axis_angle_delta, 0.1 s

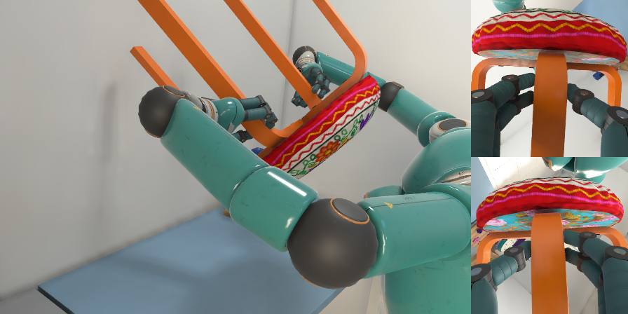R 391 -177 482, -37 86 -35, -68 1 74, 28, tips 0 -24 145, 12 21 146, -12 21 147. L 389 214 477, -25 -94 -23, 67 0 -74, 28, tips 0 24 145, 12 -21 146, -12 -22 146. Base. Camera 110 960 663, 37 -88 -30, -91 -41 7

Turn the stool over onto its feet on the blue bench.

right position: -1.0 0.1 2.1; rotation: 0.03 1.00 0.00 9.4; gripper: 1.3; thumb: 0.0 3.0 -1.3; index: 0.0 -2.1 -0.8; middle: 0.0 -2.2 -0.9
left position: -1.1 0.2 2.2; rotation: -0.04 1.00 0.00 9.2; gripper: 1.4; thumb: 0.0 -3.0 -1.4; index: 0.0 2.1 -0.9; middle: 0.0 2.2 -0.9
base: 0.0 0.0 0.0
